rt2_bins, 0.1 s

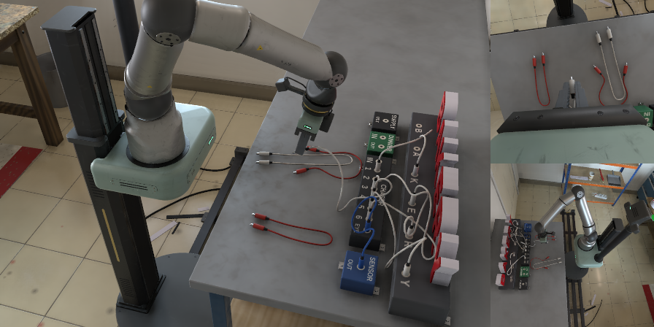R 415 14 983, -24 1 -97, 4 100 0, 10. Base. Camera 589 -947 1764, -24 72 -65, 96 28 -4

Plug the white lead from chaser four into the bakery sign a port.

0 140 134 138 127 115 124 255 128 128 128
